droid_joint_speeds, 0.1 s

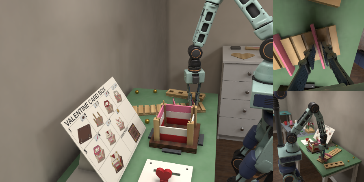R joints 13 32 14 133 -24 18 87, 375 -2 863, -1 0 -100, -91 -42 0, 21. Torso joints 407. Base. Camera 125 1183 1464, 41 -82 -40, -90 -42 -6

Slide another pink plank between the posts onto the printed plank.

[0.06, -0.02, 0.03, 0.01, 0.01, 0.02, -0.04, 1.00, 0.000, 0.000, 0.000, 0.00]
